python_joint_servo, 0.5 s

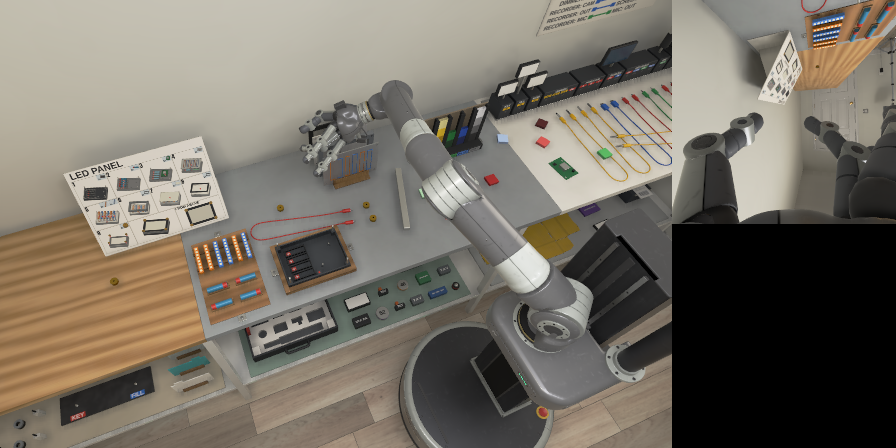R joints 51 54 -53 73 -42 -96 20, 418 -723 342, 87 -25 -43, 31 95 8, 56, tips 0 -41 176, 30 124 157, 0 39 179, -30 125 157. Torso joints 794. Base. Camera 695 185 1334, -20 -50 -84, -93 38 0
arm.servo_j([0.890, 0.941, -0.917, 1.266, -0.740, -1.684, 0.344])
arm.gripper.move(0.056)
arm.move_thumb(0.000, -0.041, 0.176)
arm.move_index(0.030, 0.124, 0.157)
arm.move_middle(0.000, 0.039, 0.179)
arm.move_ring(-0.030, 0.125, 0.157)
torso.move(0.794)
base.move(0.000, 0.000, 0.000)

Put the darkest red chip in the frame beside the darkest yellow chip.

arm.gripper.move(0.057)
base.move(-0.149, 0.000, -0.002)
